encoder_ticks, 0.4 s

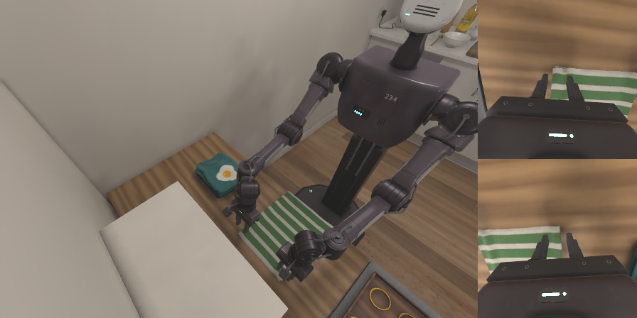R joints 43 0 -9 52 -45 -79 53, 671 -117 860, 22 6 -97, 0 -100 -6, 35. L joints 41 -3 -7 54 -31 -80 38, 675 110 855, 22 -7 -97, -2 -100 7, 37. Torso joints 766. Base. Camera 931 190 1725, -42 -51 -75, -75 66 -3
2542,2049,1942,2641,1535,1153,2652,35,2517,2016,1965,2659,1693,1135,2481,37,766,0,0,2048

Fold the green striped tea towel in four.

2576,2054,1902,2536,1592,1228,2613,35,2559,2018,1954,2542,1722,1207,2451,37,766,0,0,2048
